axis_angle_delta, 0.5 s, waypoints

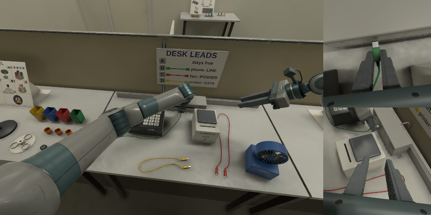R 650 -312 257, 33 63 -70, 88 -47 0, 33. L 757 -46 51, 41 0 -91, 0 -100 0, 14. Base. Camera 133 8 720, 69 8 -72, 11 -99 0

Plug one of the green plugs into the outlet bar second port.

right position: 0.0 0.0 0.0
left position: 1.4 0.1 -0.3; gripper: 0.9
base: 0.0 0.0 0.0
